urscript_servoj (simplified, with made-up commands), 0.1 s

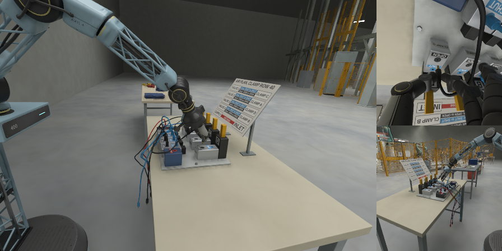R joints 32 52 31 85 -2 22 -120, 948 -97 988, 50 25 -83, -30 95 11, 6, tips 0 -16 175, 30 96 176, 0 13 178, -30 95 176. Torso joints 550. Base. Camera 681 -839 1309, 24 92 -32, 97 -23 5
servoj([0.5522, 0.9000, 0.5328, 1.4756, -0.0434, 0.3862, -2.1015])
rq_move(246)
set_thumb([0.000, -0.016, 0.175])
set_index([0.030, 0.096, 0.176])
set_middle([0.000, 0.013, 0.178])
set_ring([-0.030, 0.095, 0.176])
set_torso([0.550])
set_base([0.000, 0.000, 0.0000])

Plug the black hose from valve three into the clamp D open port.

rq_move(255)
set_thumb([0.000, 0.014, 0.158])
set_middle([0.000, -0.034, 0.146])
set_base([0.000, 0.000, -0.0001])
